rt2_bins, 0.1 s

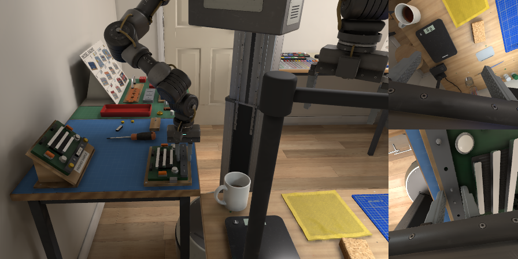R 340 -35 34, 0 0 -100, 63 -78 0, 29. L 398 412 363, 0 0 -100, 0 100 0, 110. Camera 998 479 590, -72 -51 -47, -59 81 2

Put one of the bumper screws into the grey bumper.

0 128 128 131 128 128 128 166 128 128 128 128 128 128 0
